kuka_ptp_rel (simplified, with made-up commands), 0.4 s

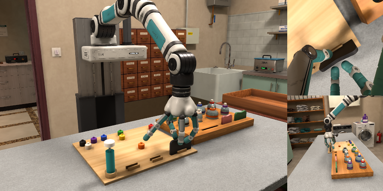R joints -4 72 57 0 51 -3, 746 48 60, 0 -1 -100, 99 12 0, 26, tips 0 -22 146, 112 -36 129, 12 17 146, -12 17 146, -113 -37 129. Torso joints 857. Base. Camera 1358 -375 382, -88 42 -23, 43 90 -1

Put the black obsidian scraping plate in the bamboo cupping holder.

PTP_REL {A1 0.02, A2 1.52, A3 -0.96, A4 0.00, A5 -0.57, A6 -0.02}
GRIP(26.4)
